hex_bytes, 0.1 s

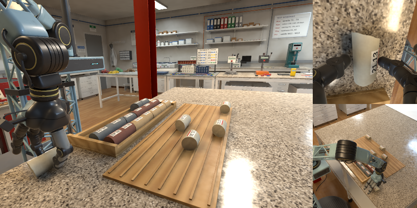R -311 262 429, -19 98 9, -88 -21 42, 49, tips 0 -38 175, 30 94 176, 0 34 178, -30 97 176. Base. Camera 301, -1 27 96, 100 3 0

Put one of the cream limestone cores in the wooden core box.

80381480293F7F9801B00800800800800800800800800800800800800800800800
